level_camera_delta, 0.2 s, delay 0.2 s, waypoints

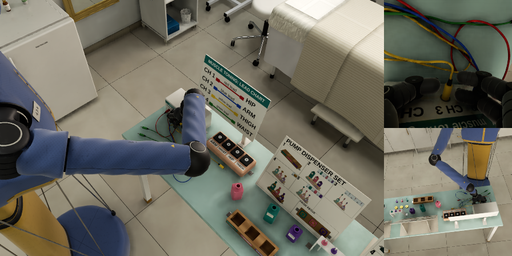R -60 1475 1123, -18 94 29, -77 -32 55, 22, tips 0 -23 159, 15 22 160, -15 21 160. Base. Camera 2337, 0 80 60, 100 0 0

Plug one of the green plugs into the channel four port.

R499492496500500500499t500500500i500500500m500500500 B500500500
